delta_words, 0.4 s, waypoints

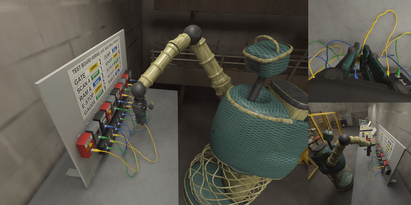R -67 665 718, 4 100 -2, -49 1 -87, 12. Base. Camera 831, 1 58 81, 100 -2 0

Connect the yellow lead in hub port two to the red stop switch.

R left 84 up 70 near 41 ccw 22 close 12 B500500500
